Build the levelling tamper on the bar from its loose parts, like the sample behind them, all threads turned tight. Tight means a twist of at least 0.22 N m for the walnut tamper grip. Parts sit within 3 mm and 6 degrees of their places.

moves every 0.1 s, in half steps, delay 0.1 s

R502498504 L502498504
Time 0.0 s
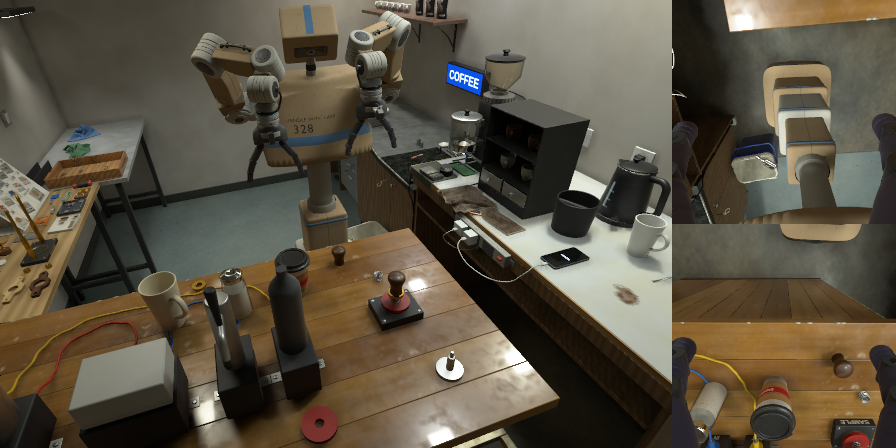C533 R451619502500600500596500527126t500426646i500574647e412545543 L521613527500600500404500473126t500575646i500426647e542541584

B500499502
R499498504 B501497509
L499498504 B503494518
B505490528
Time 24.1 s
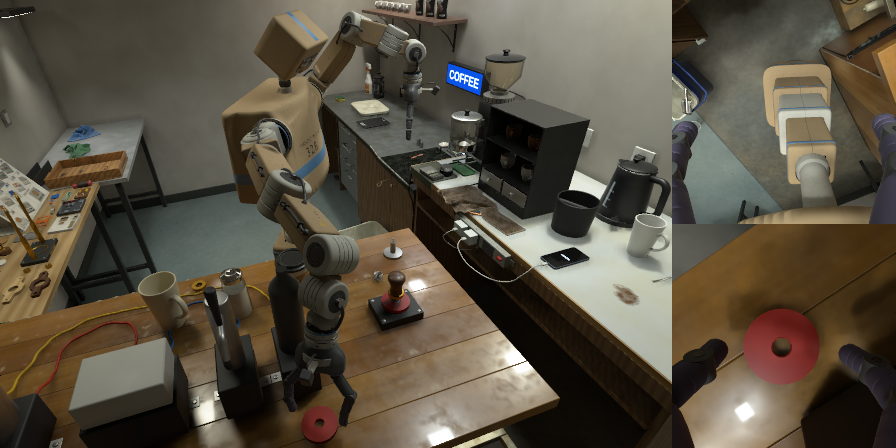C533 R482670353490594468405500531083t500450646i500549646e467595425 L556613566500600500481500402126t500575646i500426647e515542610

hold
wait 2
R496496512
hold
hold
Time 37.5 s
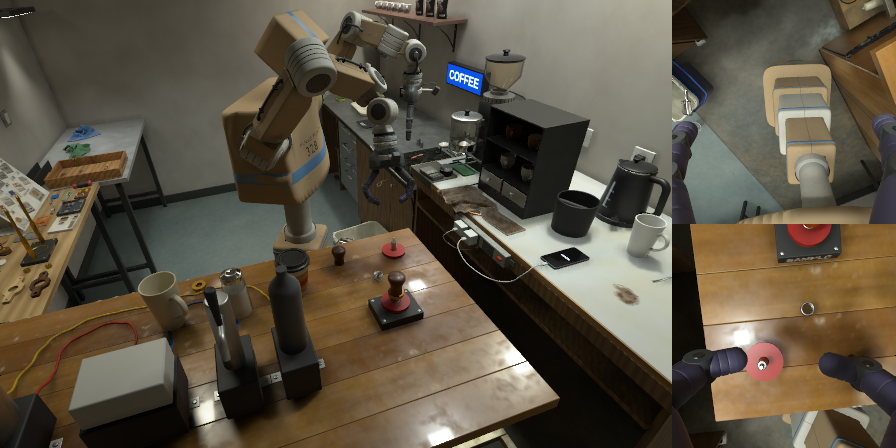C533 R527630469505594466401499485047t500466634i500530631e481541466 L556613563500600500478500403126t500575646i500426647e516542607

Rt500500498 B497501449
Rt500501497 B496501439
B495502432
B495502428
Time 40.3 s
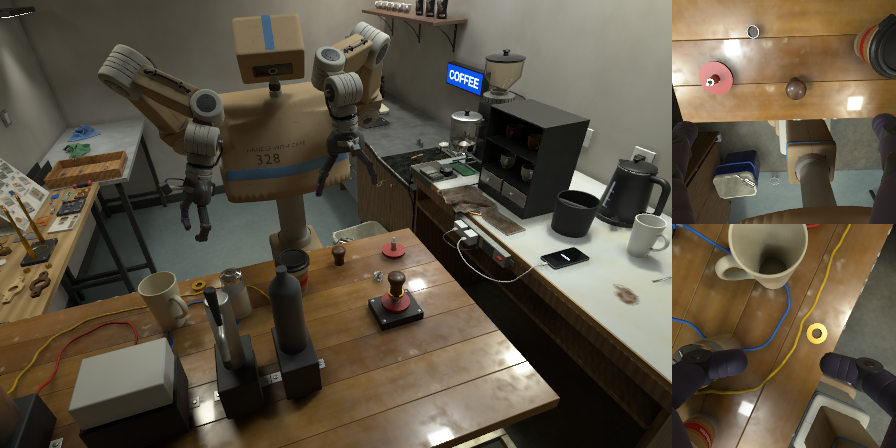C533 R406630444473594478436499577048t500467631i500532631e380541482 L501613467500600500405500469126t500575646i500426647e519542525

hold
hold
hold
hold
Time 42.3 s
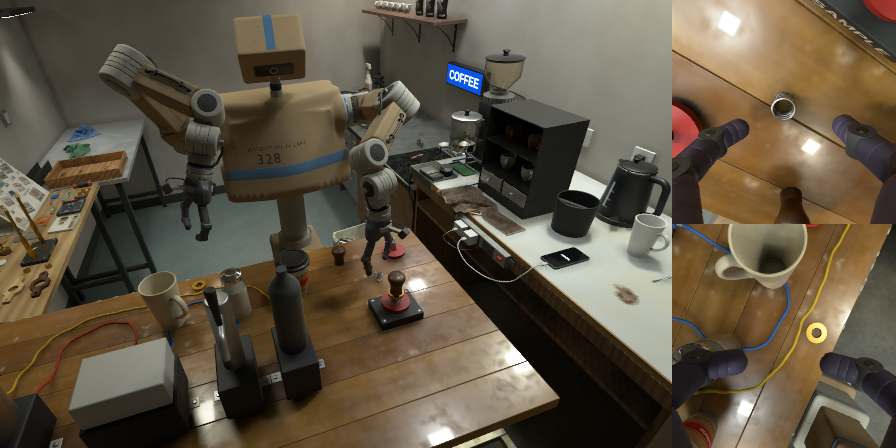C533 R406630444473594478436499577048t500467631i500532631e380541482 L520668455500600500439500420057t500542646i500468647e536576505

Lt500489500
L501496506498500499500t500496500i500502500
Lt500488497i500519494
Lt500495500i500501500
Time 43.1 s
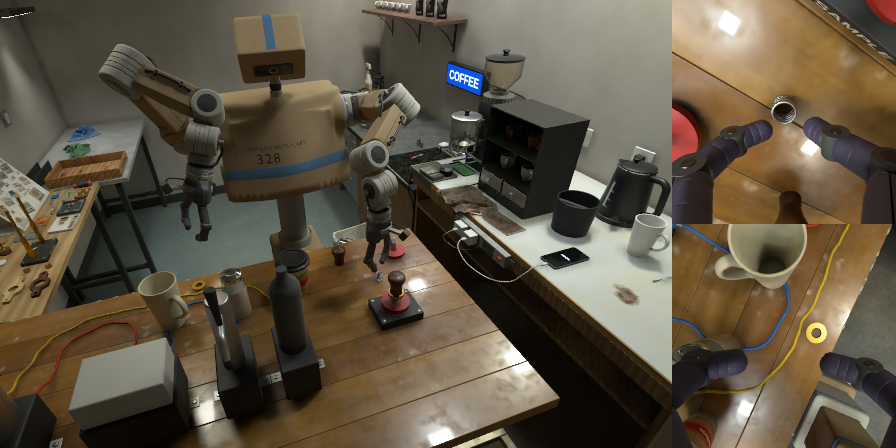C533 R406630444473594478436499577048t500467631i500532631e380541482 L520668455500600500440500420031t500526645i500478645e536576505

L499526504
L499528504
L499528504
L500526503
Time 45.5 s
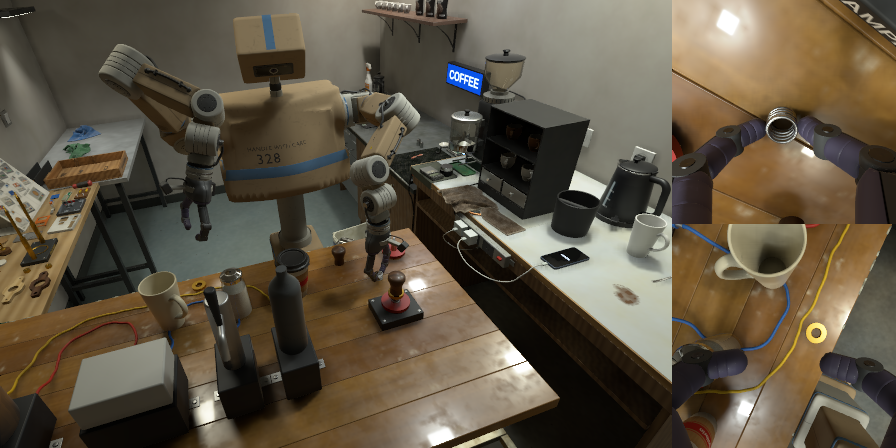C533 R406630444473594478436499577048t500467631i500532631e380541482 L520676456500600500439500420021t500517646i500480647e536582504

Lt500495498i500509497
Lt500491496i500516494
Lt500488495i500517493
L502496504i500517494
L501478506
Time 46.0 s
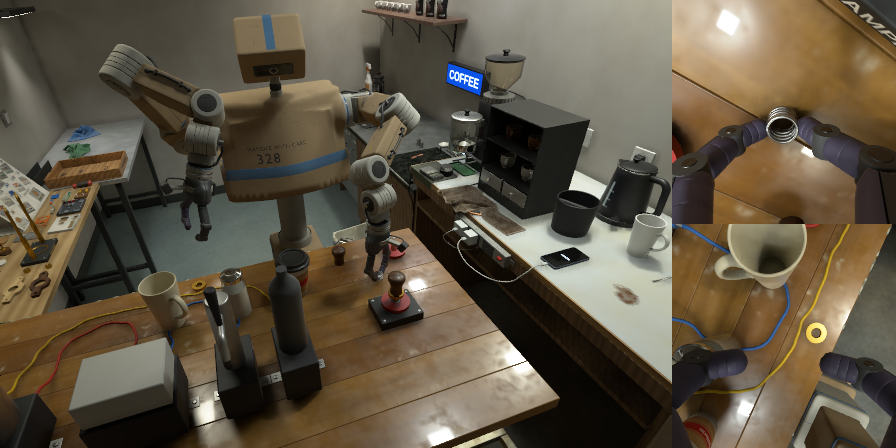C533 R406630444473594478436499577048t500467631i500532631e380541482 L520676456500600500439500420018t500517645i500482646e537582504

L501454506
L505430516500498500500
L512416537500496500500
L521426564500496500500
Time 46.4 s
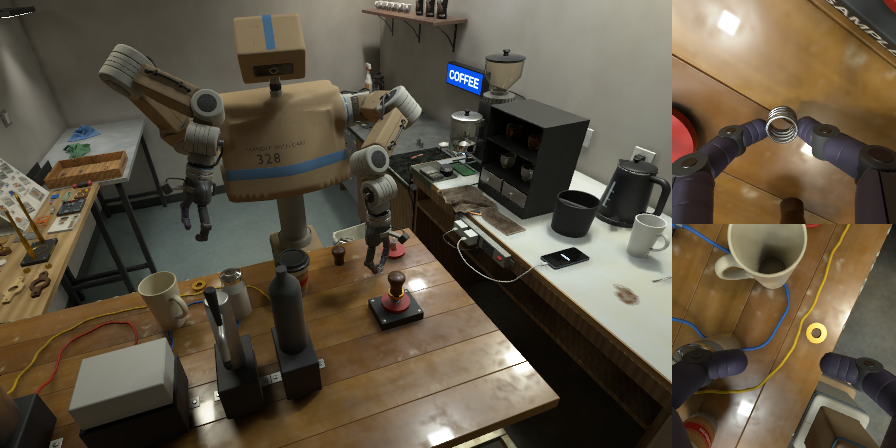C533 R406630444473594478436499577048t500467631i500532631e380541482 L521666458500600500440500420018t500516645i500482646e540573508

L531446584502494501500
L537468596502494501500
L537484599502494501500
L531492584503494500500
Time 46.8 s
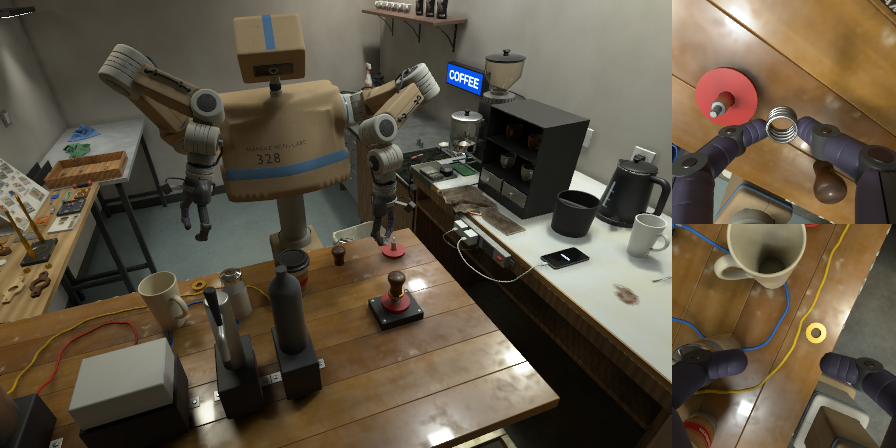C533 R406630445473594478436499577048t500467631i500532631e380541482 L527656475500600499443499418018t500516645i500482646e557565520

L521496561503496500500
L510496536
L502498517
hold
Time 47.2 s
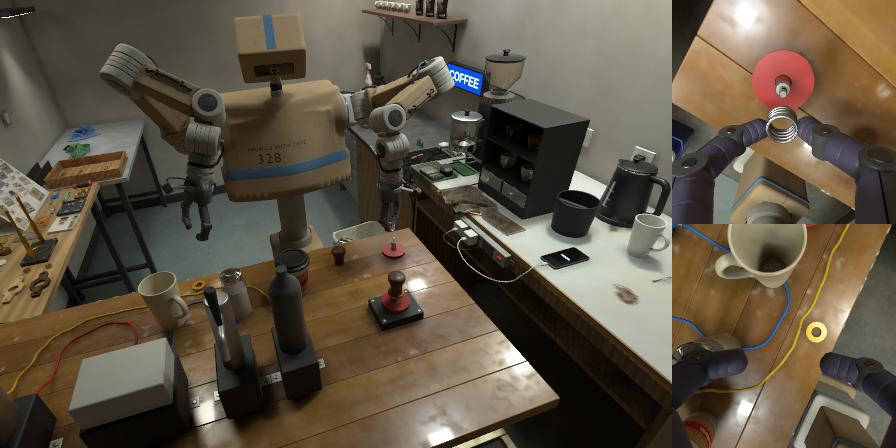C533 R406630445473594478436499577048t500467631i500532631e380541482 L532655485500600499445499416018t500516645i500482646e563565525

hold
hold
hold
L508512493
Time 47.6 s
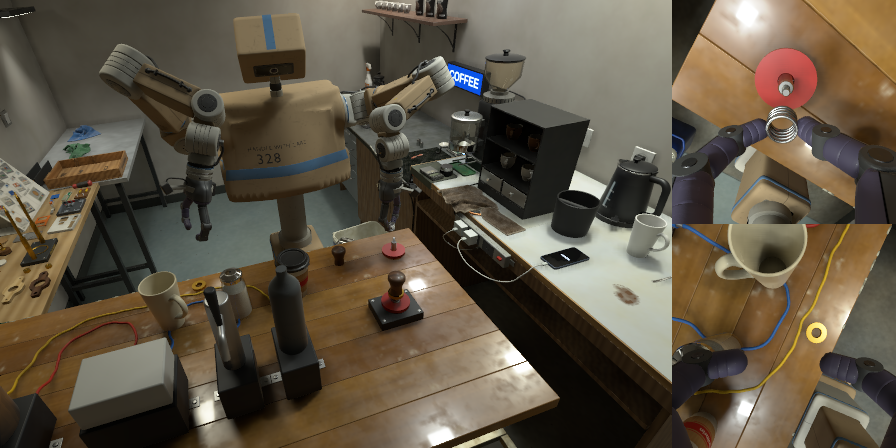C533 R406630444473594478436499577048t500467631i500532631e380541482 L531656485500600500445500416018t500516645i500482646e563565525

L514528485
L511538489e497520485
L505540496
L502540501
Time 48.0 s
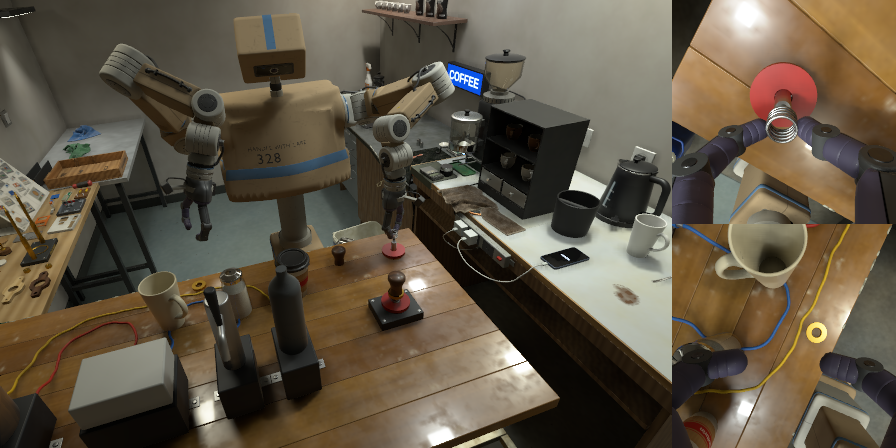C533 R406630444473594478436499577048t500467631i500532631e380541482 L534663483500600500445500416018t500516645i500482646e562569522

L499538504
L498536503
L498532503
L498518503
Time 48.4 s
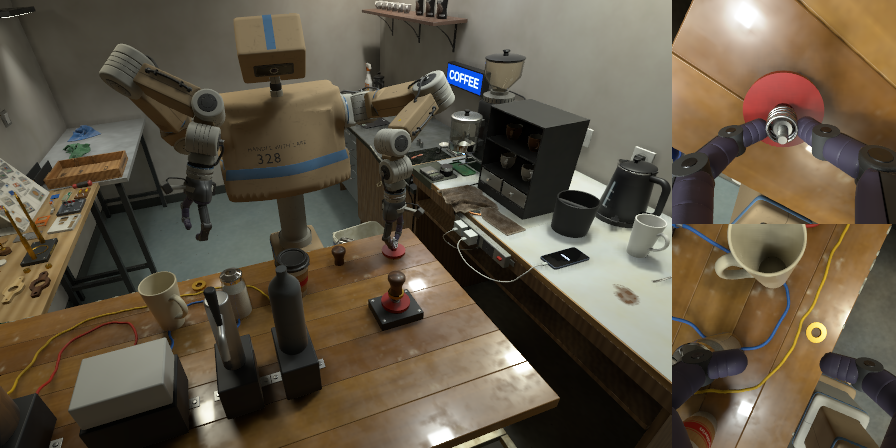C533 R406630445473594478436499577048t500467631i500532631e380541482 L534672483500600500445500416018t500516645i500482646e563574520

hold
hold
R493522510502504494500 Lt500492497i500513495
R485548516504510488500 L500496503t500497499i500504499
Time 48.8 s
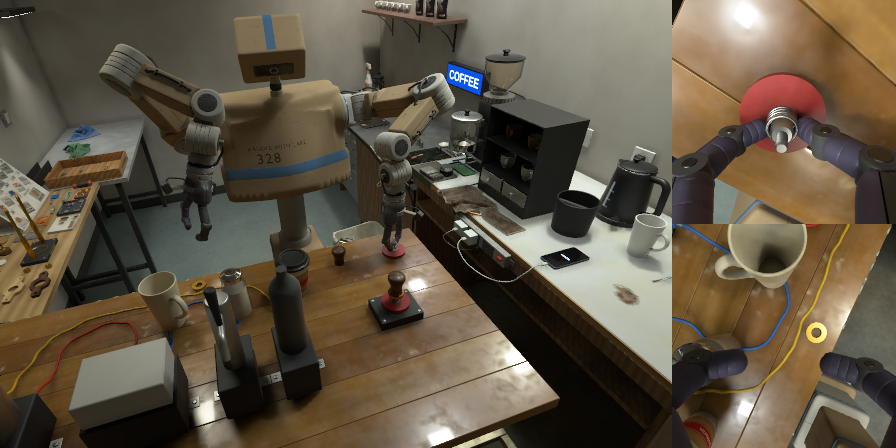C533 R406631445474594479437500577048t500467631i500532631e379542481 L534672483500600500445500416018t500516645i500482646e563574520

R476576522508516483500 Lt500501500i500499500
R471592525510520480500 L499492502t500503500i500497500
R469600527511522479500e432580453 L498474503t500505500i500495500
R470600530511522479500e424596457 L498452503t500519500i500483500
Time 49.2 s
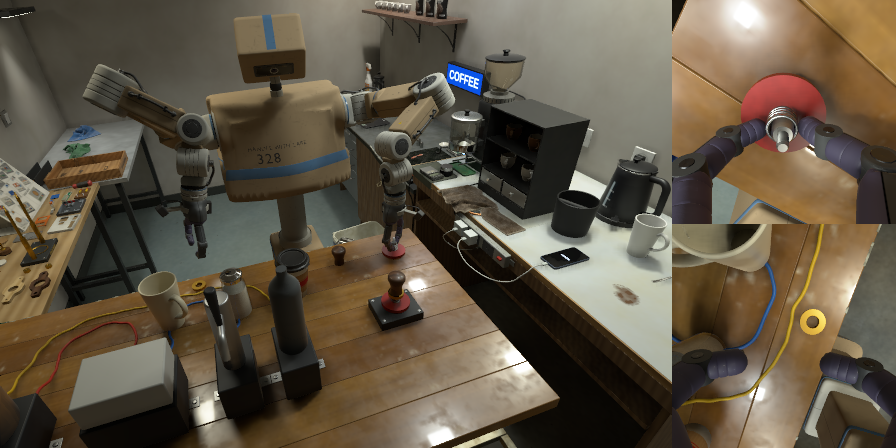C533 R401651450485598488448502585048t500467631i500532631e367554473 L534670483500600500445500416025t500520646i500479646e563573520

R470598530511520479500e426600469 L499430502t500528500i500473500
R471594528513520480500e430602479 L500418503t500526500i500475500
R477576523509518484500e446586489 L499426504t500515500i500484500
R482554517507512490500e462560496 L499448504
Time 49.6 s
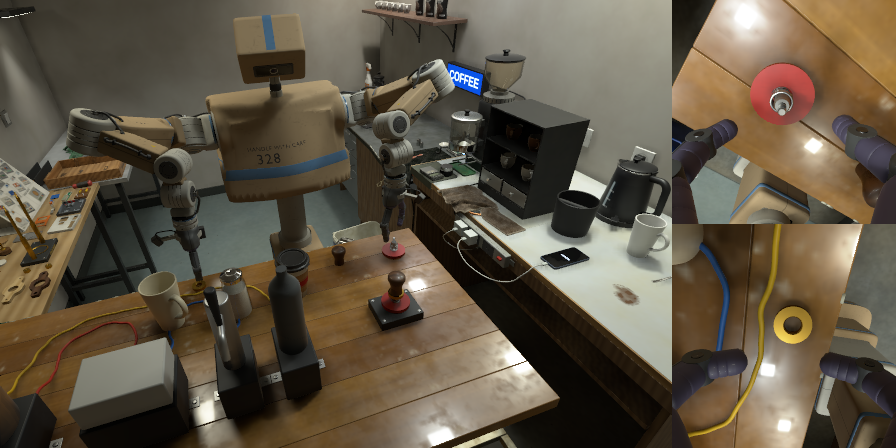C533 R395670455497600498461501592048t500467631i500532631e352575468 L533655483500600500445500416080t500549646i500452647e563564525

R493526510504506495500 L500472503
hold
hold
L502500504
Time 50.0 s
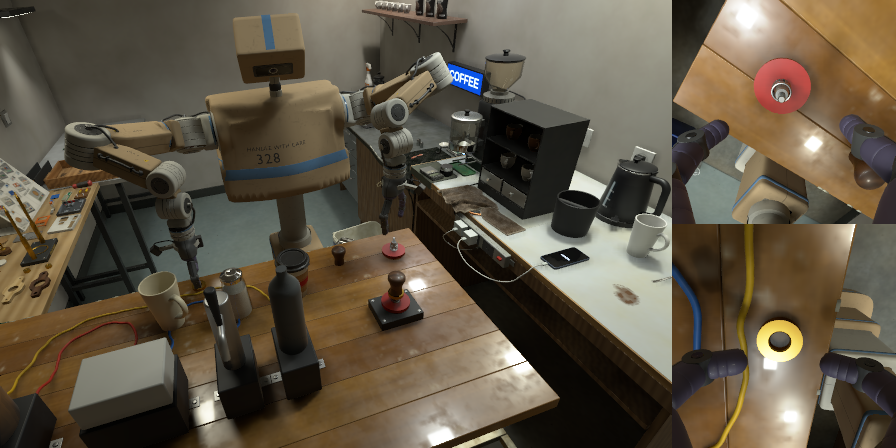C533 R394674456499600500464500593048t500467631i500532631e350578468 L533652483500600500445500416083t500550646i500450647e562562526

hold
hold
R498516499
R497534498e503532490
R498538499e497538490
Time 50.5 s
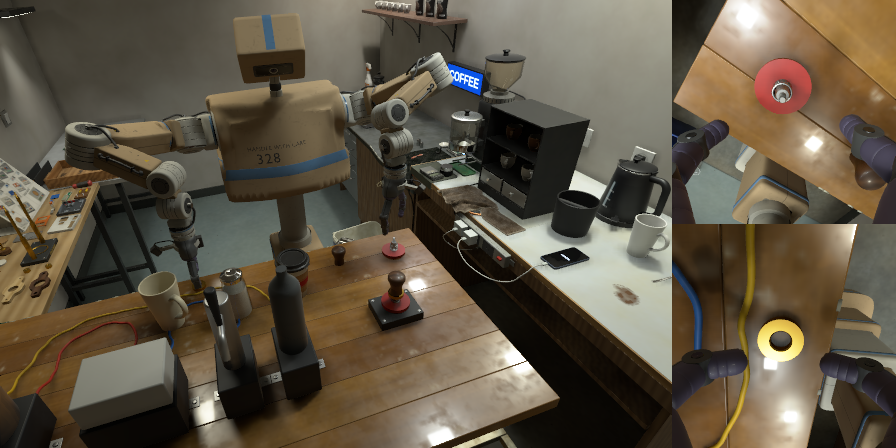C533 R394677456499600500464500593048t500467631i500532631e350581467 L533652483500600500445500416083t500550646i500450647e562563526

R497532500e500532493
R499518502498500499500
hold
hold
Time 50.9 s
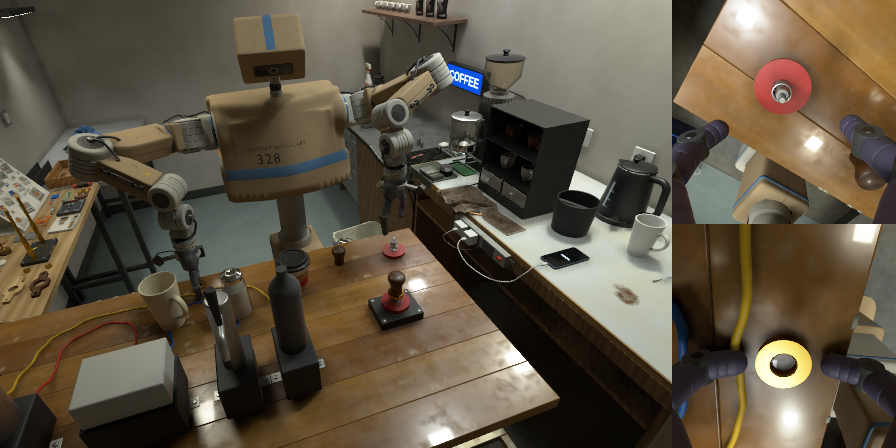C533 R394682455500600500464500593049t500467630i500532630e349585467 L534652483500600500445500416083t500550646i500450647e562563526

R500504503t500500501
Rt500504501i500495501
hold
Rt500504500
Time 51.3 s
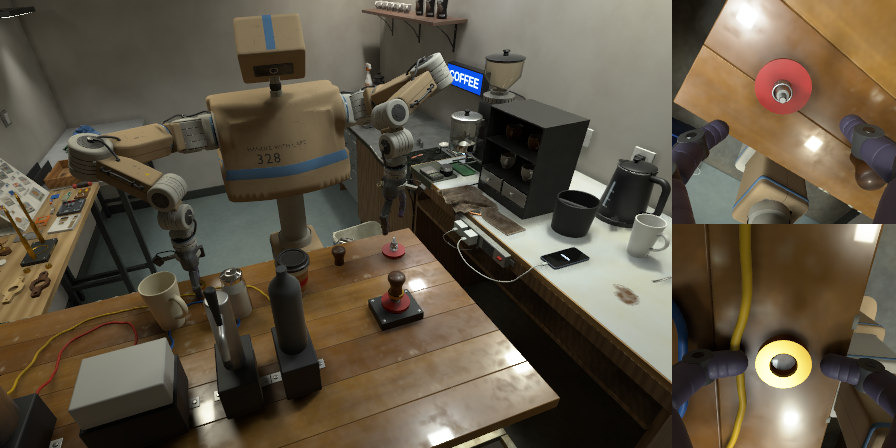C533 R394682455500600500464500593044t500470630i500530630e349585467 L534652483500600500445500416083t500550646i500450647e562563526

Rt500506500i500495501
Rt500506500
Ri500496501
Ri500496501
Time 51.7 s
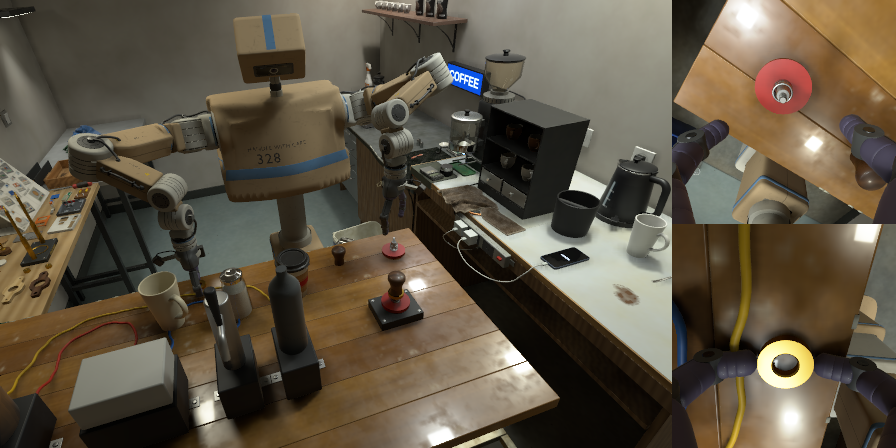C533 R394682455500600500464500593035t500475630i500527630e349585467 L534652483500600500445500416083t500550646i500450647e562563526

Rt500499500i500498500
Rt500502499i500492498
Rt500506497i500487495
Rt500508497i500486495
R500496503t500509497i500486495
R499492504
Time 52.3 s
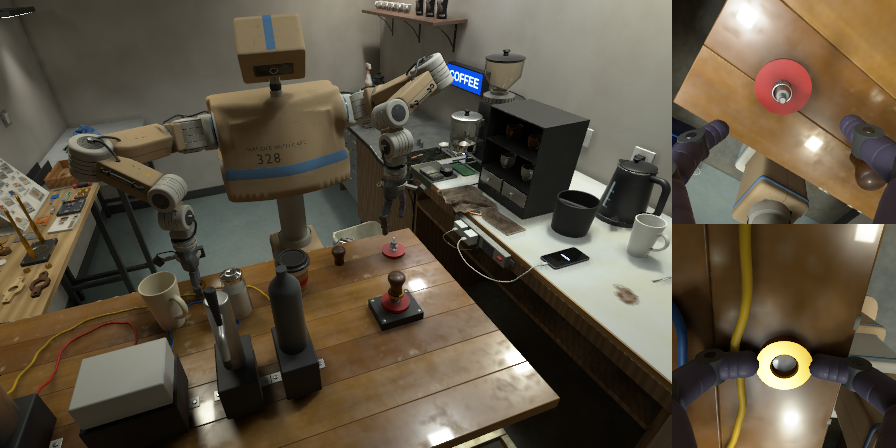C533 R394682455500600500464500593032t500476628i500524629e349585467 L534652483500600500445500416083t500550646i500450647e562563526

R499490504
R500488503
R502486504
R502482504
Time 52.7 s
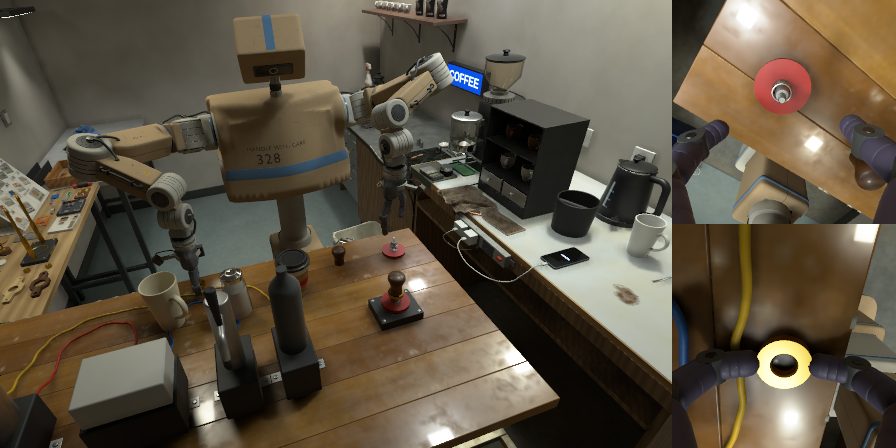C533 R394681455500600500464500593032t500476629i500524629e349584467 L533652483500600500445500416083t500550646i500450647e562563526

R502466504
R506446505500498500500
R529430512500488500500
R553424523502478501500
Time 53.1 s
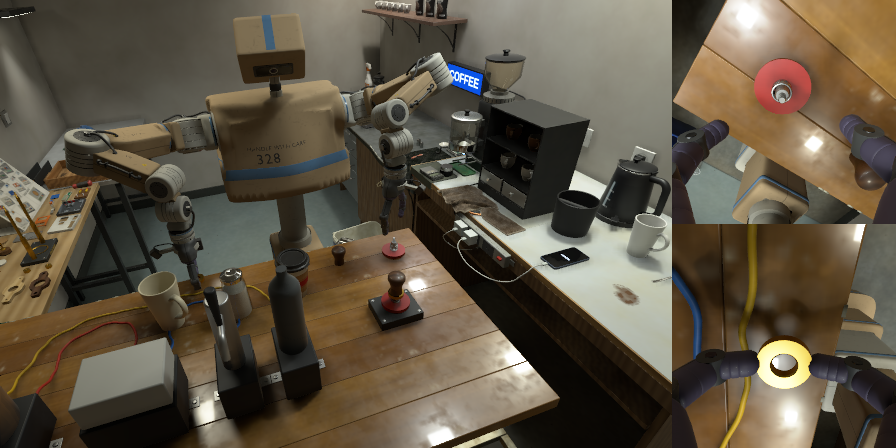C533 R395673455500600499462501593032t500476629i500524629e349579469 L533652483500600500445500416083t500550646i500450647e562563526

R570424531502472501500
R577428534500470500500e569442492
R579430535500468500500e572440497
R582430535500466500500e575432507
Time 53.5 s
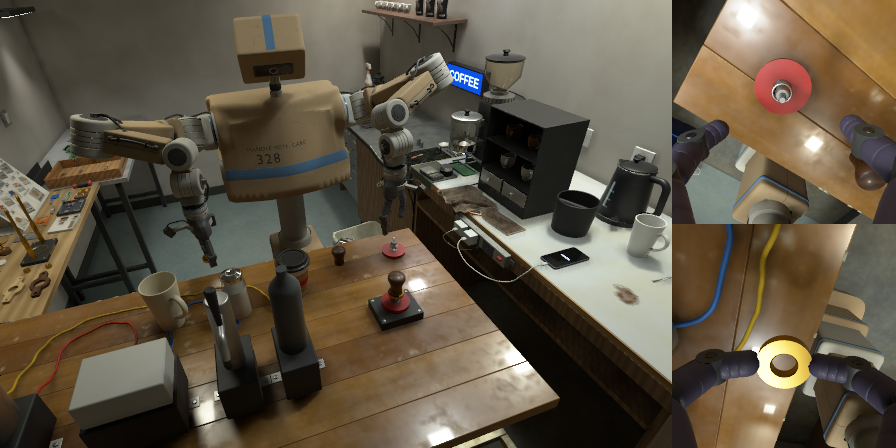C533 R409658461500600499444500583032t500476629i500524629e362567467 L534652483500600500445500416083t500550646i500450647e562563526

R579434535503468500500e573436513
R571438532503470500500
R558448527501476498500
R543462520501482498500
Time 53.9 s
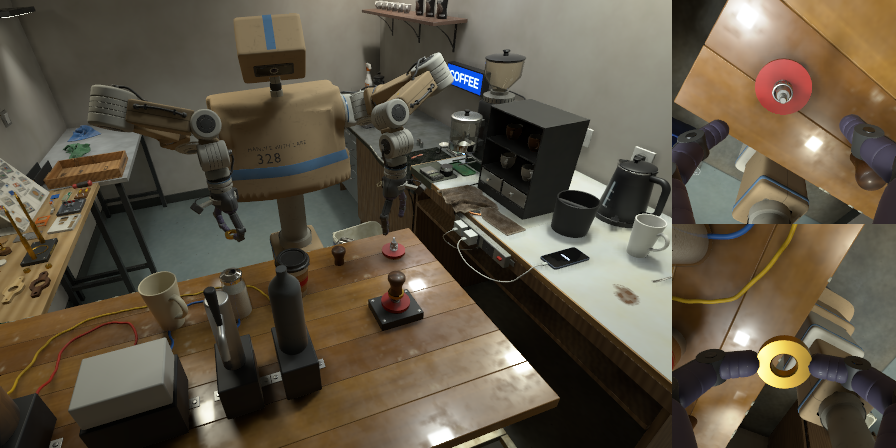C533 R426644468499600500427500568032t500476629i500524629e375555470 L534652483500600500445500416083t500550646i500450647e562562526

R521480511500490500500
hold
hold
hold
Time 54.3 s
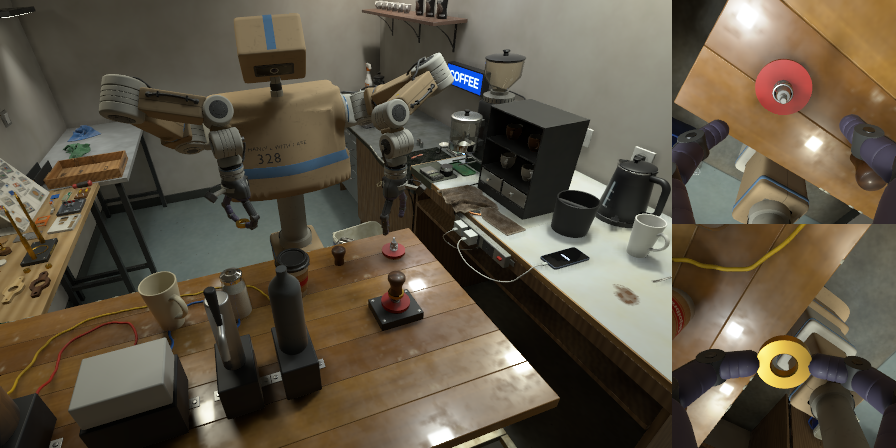C533 R430641469499600500423500563032t500476629i500524629e378554471 L534652483500600500445500416083t500550646i500450647e562563526

hold
hold
R498498503
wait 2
R499498502
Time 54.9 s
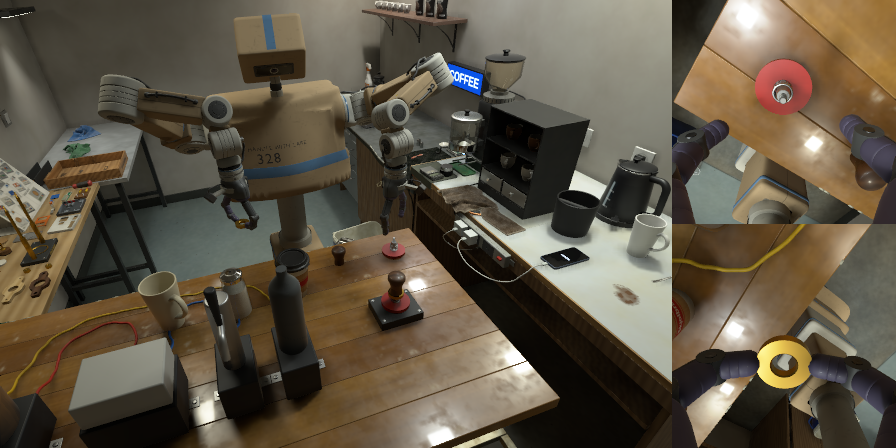C533 R430641469499600500423500563032t500476629i500524629e378554471 L534652483500600500445500416083t500550646i500450647e562563526

hold
B500501500
B500509503
B501523509
B501538515
B501548519
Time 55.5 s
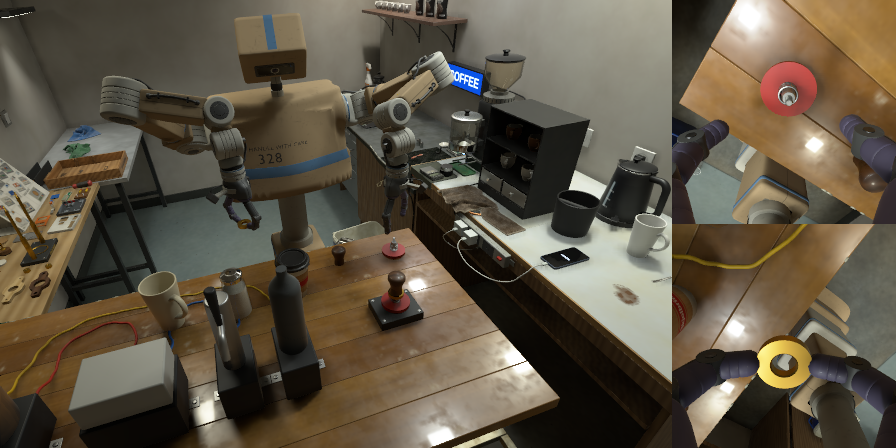C533 R435641470500600500422500562032t500476629i500524629e389554472 L539652486501600500447501415083t500550646i500450647e572563531

B501550520
B502547519
B501539516
B501525510
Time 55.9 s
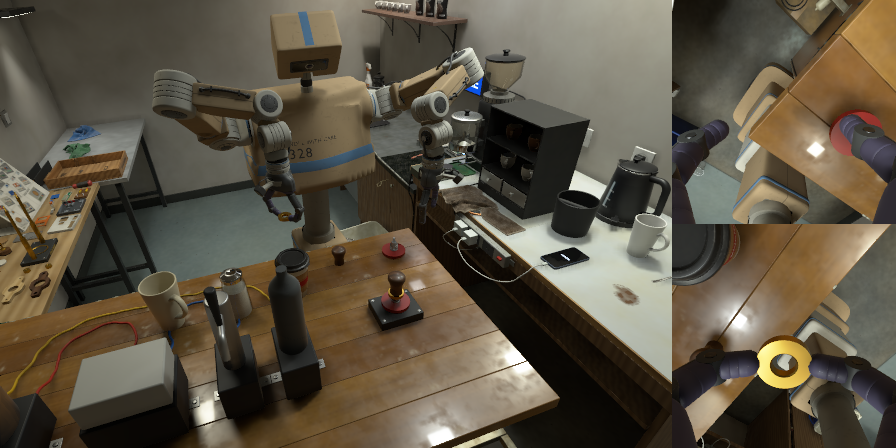C533 R463641477499600500418499557032t500476629i500524629e411554474 L566652498500600500452500412083t500550646i500450647e591562543

B500513505
B502514506
B503527511
R511496506500500500500 B505541516
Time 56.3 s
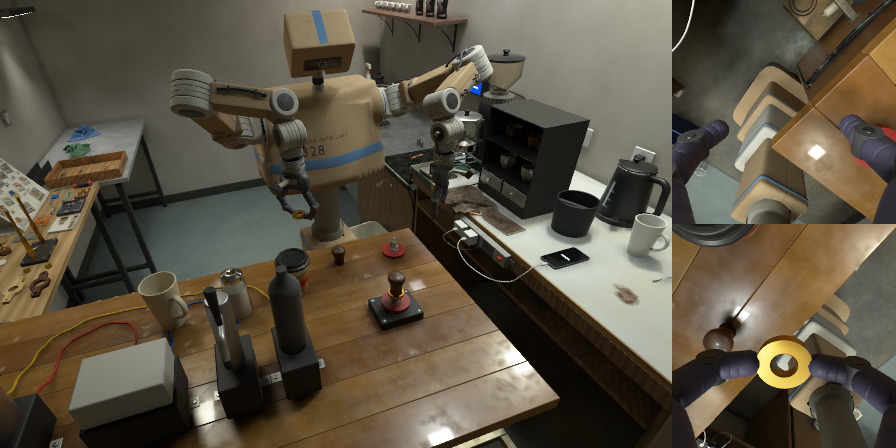C533 R468641477500600500417500556032t500476629i500524629e421554475 L571652501501600500454501411083t500550646i500450647e599562548

B506550520
B506552521
B505546518
B504532513
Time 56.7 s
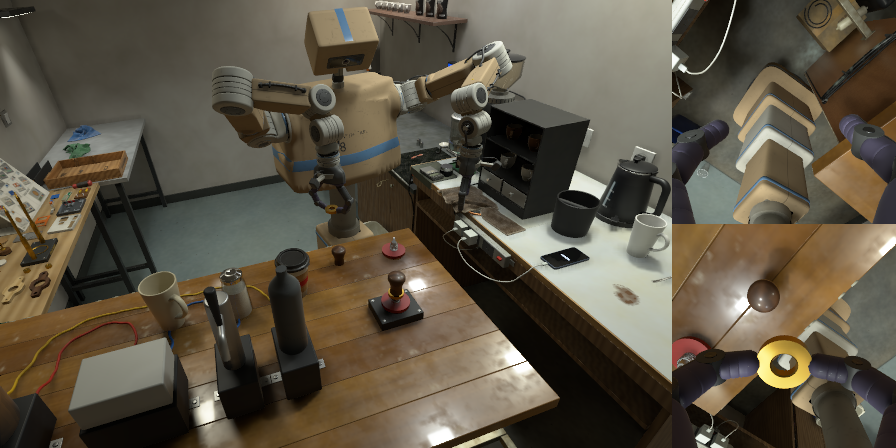C533 R498641485499600500414499551032t500476629i500524629e446554478 L599653514499600500459500409083t500550646i500450647e620563562

B502516507
hold
hold
hold
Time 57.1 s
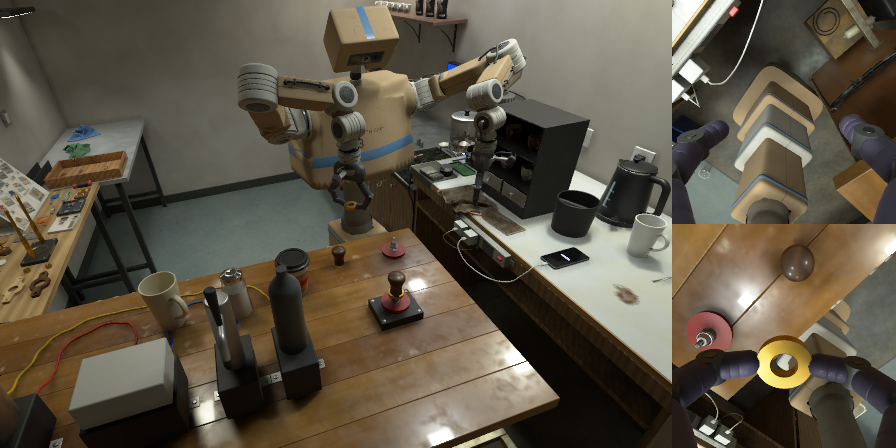C533 R502641485500600500413500549032t500476629i500524629e450554478 L602652517500600500460500408083t500550646i500450647e623562563

hold
hold
hold
hold
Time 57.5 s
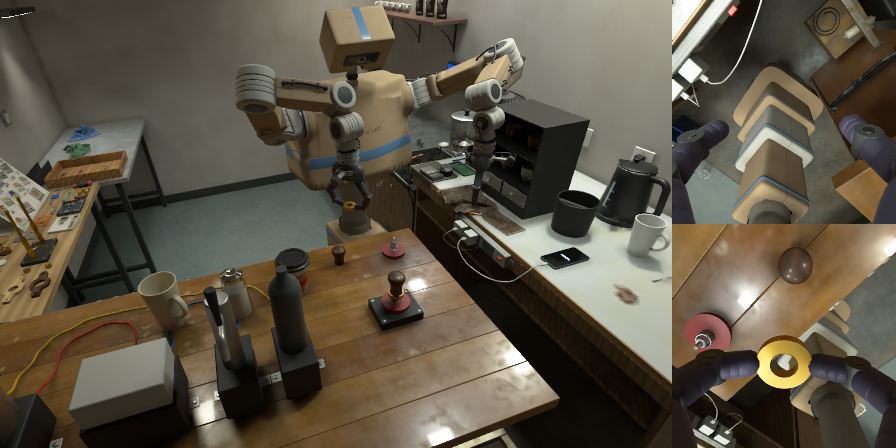C533 R503641486500600500413500549032t500476629i500524629e451554479 L604652517500600500460500408083t500550646i500450647e624563564

hold
R519508502500502500500
R548520504
R572532505500492500500
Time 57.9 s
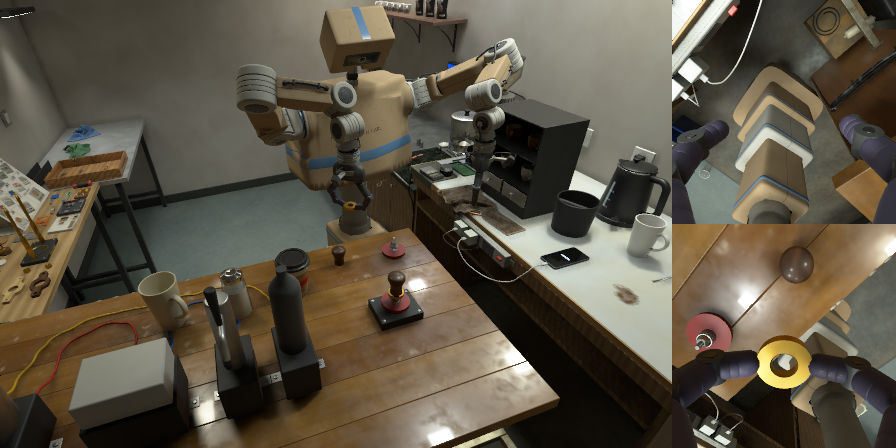C533 R506643486500600500413500550032t500476629i500524629e457555478 L603652517500600500460500408083t500550646i500450647e624563564

R583538503498480499500
R579540502498470499500
R569538502500464497500
R558540504500462497500
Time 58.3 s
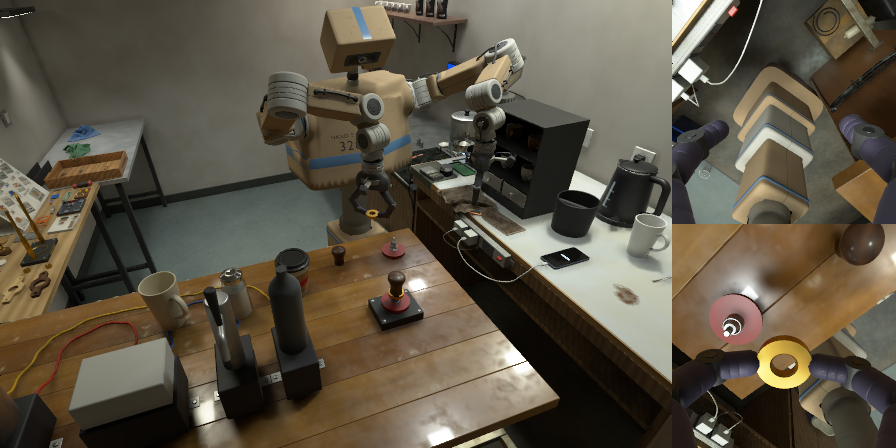C533 R522651486499600500407499536032t500476629i500524629e474561479 L603652517500600500460500408083t500550646i500450647e624562564

R552544504498464499500
R541540506498470499500
R528532506500478497500
R514516505500488497500
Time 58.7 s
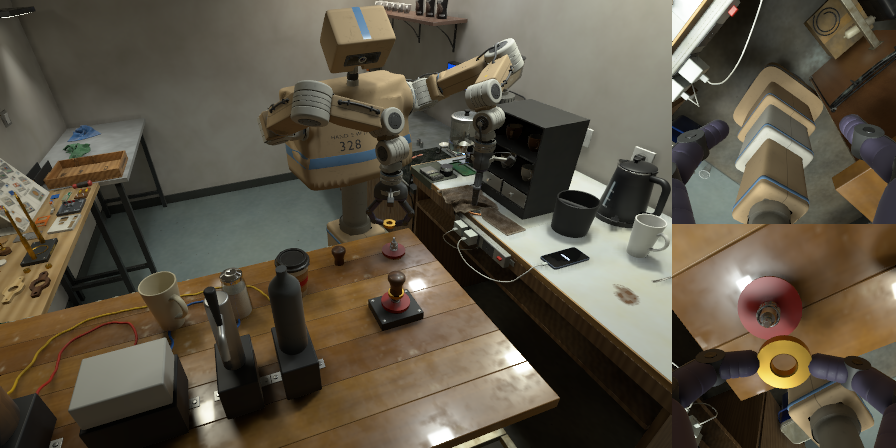C533 R533660486499600500401499513032t500476629i500524629e484566482 L603652517500600500460500408083t500550646i500450647e624562564

hold
hold
hold
hold
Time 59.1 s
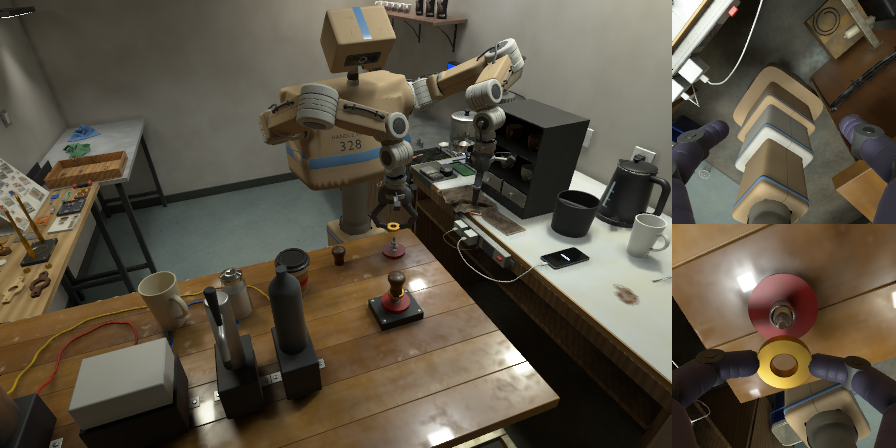C533 R534661487500600500400500509032t500476629i500524629e485567482 L603652517500600500460500408083t500550646i500450647e624562564

hold
R497510485
R498522473
R497532478
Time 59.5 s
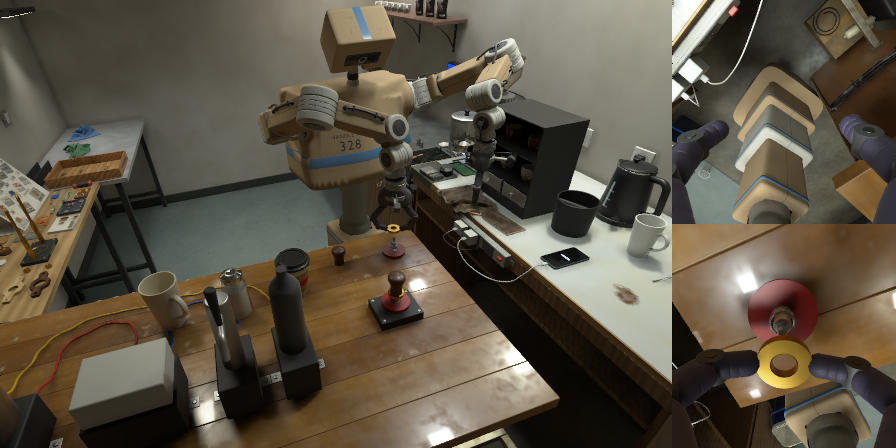C533 R534664484500600500400500510032t500476629i500524629e485569481 L603652517500600500460500408083t500550646i500450647e624563564

R497536490
R496536499
R496532502
R498518503
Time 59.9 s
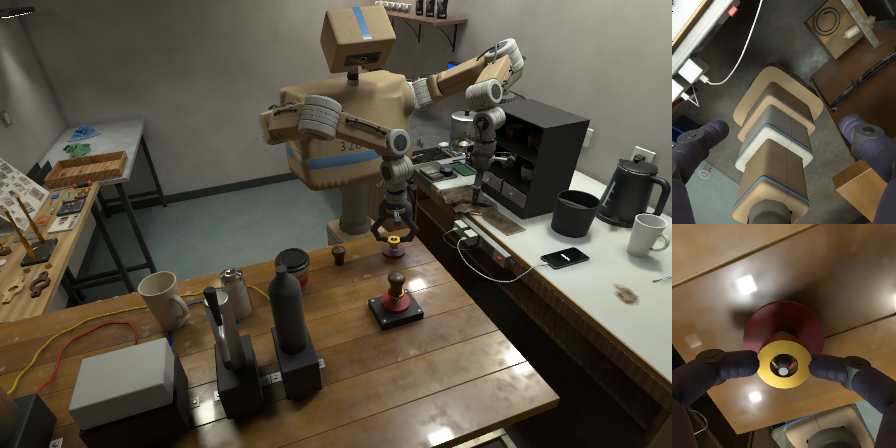C533 R534672482500600500400500510032t500476629i500524629e486574479 L603652517500600500460500408083t500550646i500450647e624562564

hold
R496500502
hold
Ri500487496
Rt500503503i500493503
Rt500488514i500511516
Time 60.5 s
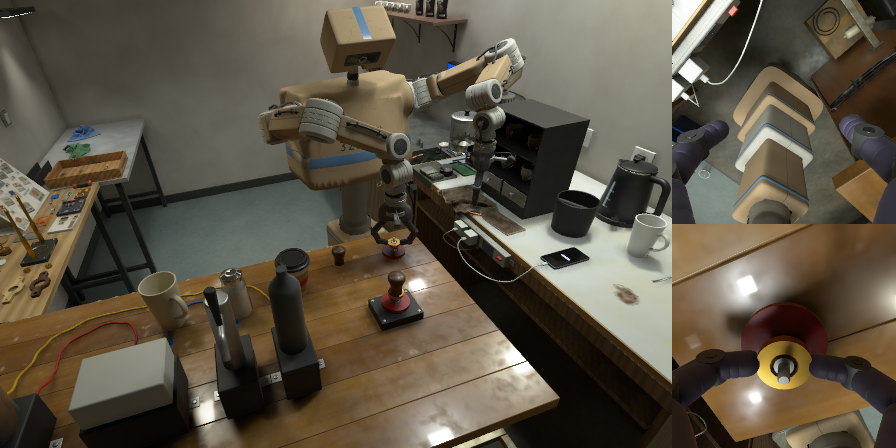C533 R534673482500600500400500510032t500476629i500524630e486575479 L603652517500600500460500408083t500550646i500450647e624563564

Rt500466519i500536519
Rt500455512i500546511
Rt500467504i500534503
hold
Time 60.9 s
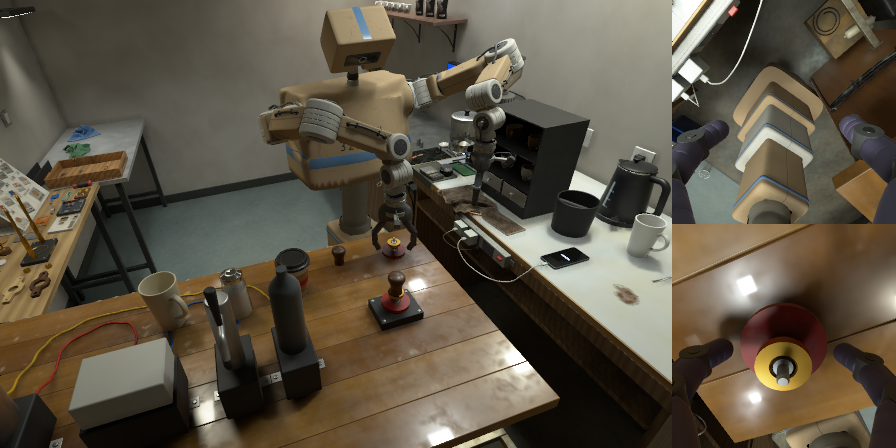C533 R534673482500600500400500510107t500438648i500561649e486575479 L603652517500600500460500408083t500550646i500450647e624563564

Rt500492498i500508498
hold
R496492502t500502499i500496499
R497472500t500514500i500489500e498480506
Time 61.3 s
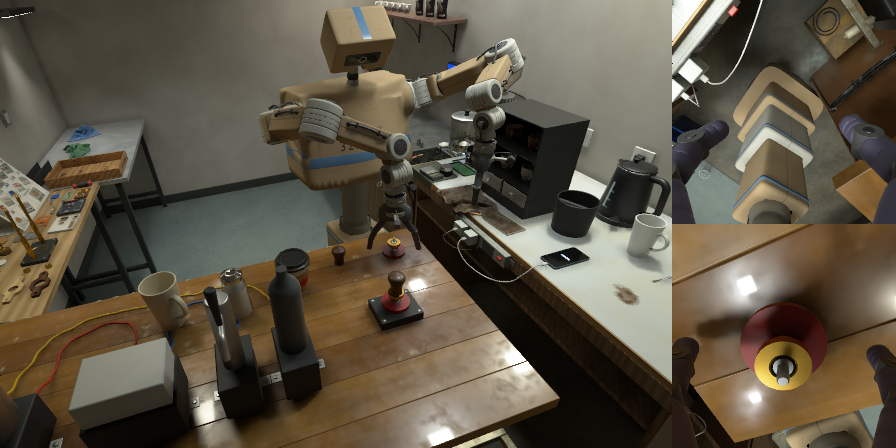C533 R534673482500600500400500510126t500426646i500573647e486575479 L603652517500600500460500408083t500550646i500450647e624562564

R497448500i500488500e494464511
R498422503500496500500t500510500i500489500
R493404502500490500500t500505500i500489500
R474404498500480500500t500504500i500489500
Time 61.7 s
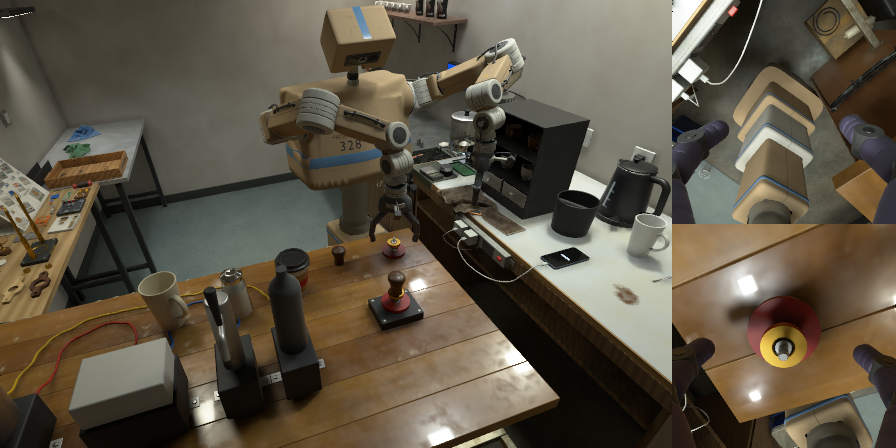C533 R534661482500600500400501508100t500441647i500558647e483564482 L603652517500600500460500408083t500550646i500450647e624562564

R450422492502472501500t500505500i500489500
R423454486502472501500t500506500i500489500
R401484482500472500500t500508500i500489500
R393506481500472500500t500508500i500491500
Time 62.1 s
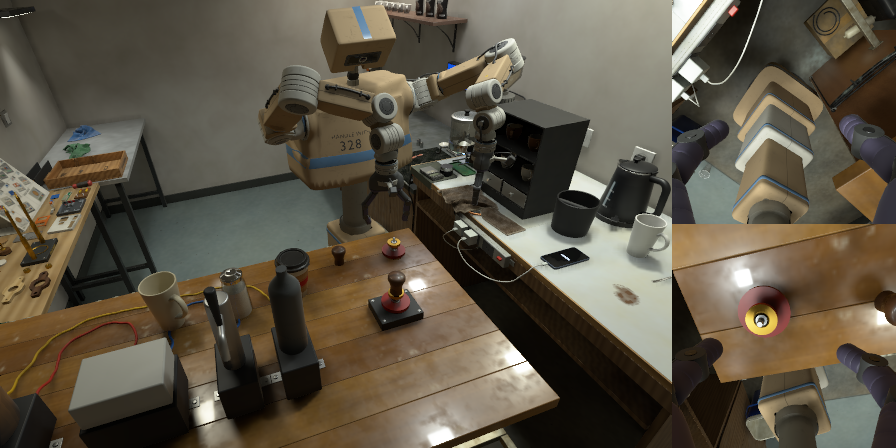C533 R523647480501600500401501489081t500448647i500545647e467556480 L603652517500600500460500408083t500550646i500450647e624562564

R392520483502472501500t500508500i500495500e415502480
R401532485500474503500t500508500i500497500
R411540488500474503500t500508500
R432540491500480500500t500499499i500495499
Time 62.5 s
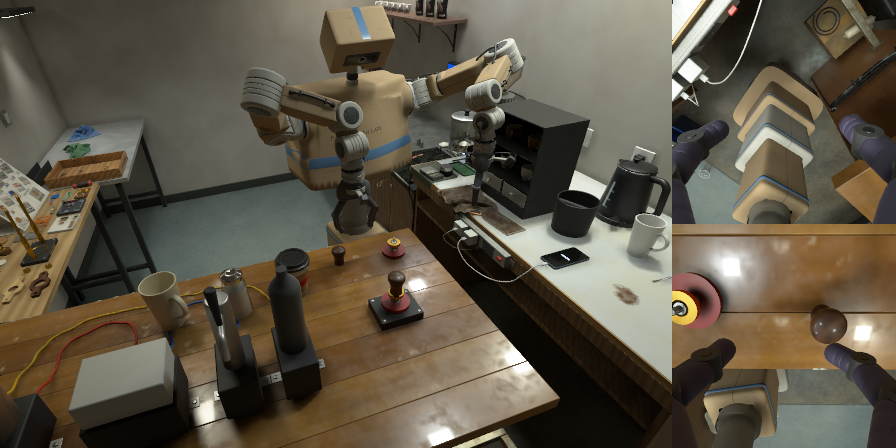C533 R501653476501600500405501469064t500458647i500538647e450558476 L603652517500600500460500408083t500550646i500450647e624563564

R454532495500486500500t500504499i500487498
R476518499i500495499
R492504501t500512499i500489498
Rt500501500i500507501
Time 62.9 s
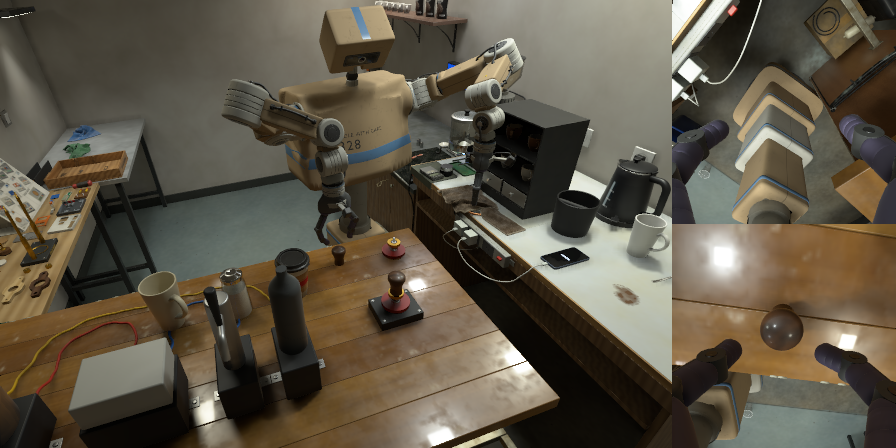C533 R492659475501600500408501460051t500462646i500530646e445561474 L603652517500600500460500408083t500550646i500450647e624563564

hold
hold
hold
hold
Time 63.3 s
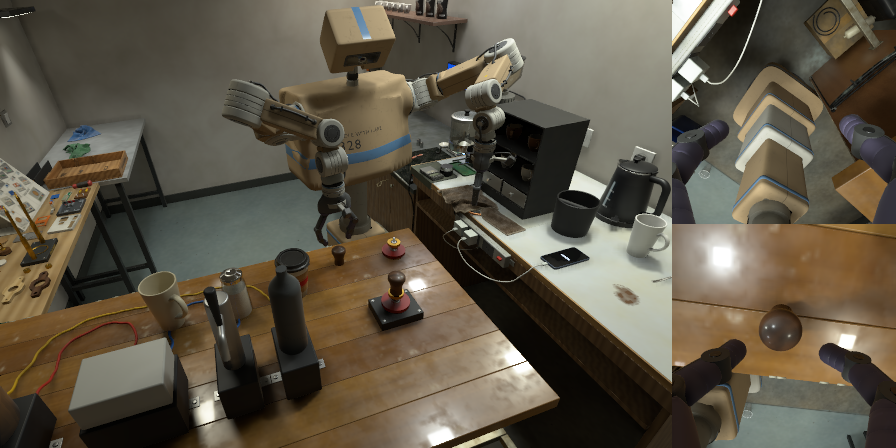C533 R492659475500600500408500461057t500463646i500536647e445561474 L603652517500600500460500408083t500550646i500450647e624563564

R500496503
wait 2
R500498503
hold
R500510503
R501532506
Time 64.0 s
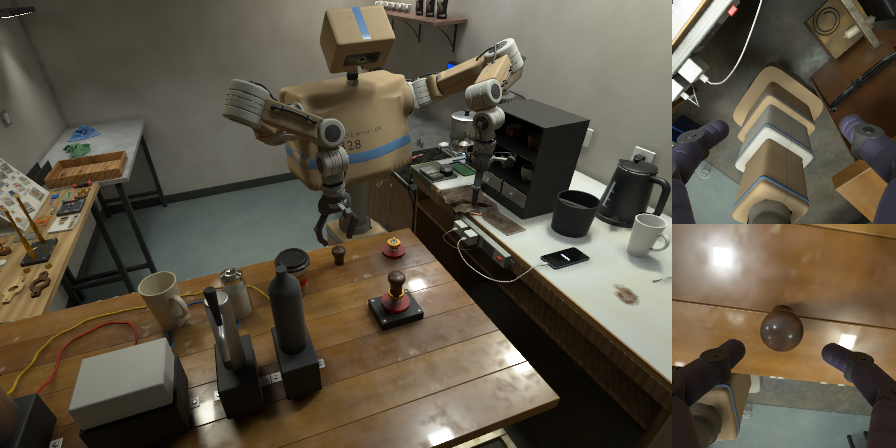C533 R493659475500600500408500461057t500463646i500536647e445561474 L603652517500600500460500408083t500550646i500450647e624563564

R502546507
R501548506
R500532503
R499514504
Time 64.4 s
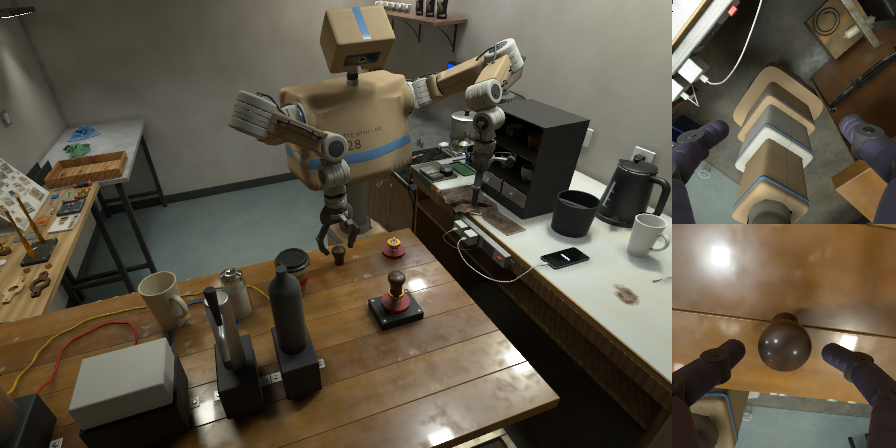C533 R493669475500600500408500461057t500463646i500536647e449567471 L603652517500600500460500408083t500550646i500450647e624563564

hold
hold
R499496502
Rt500505500i500495500
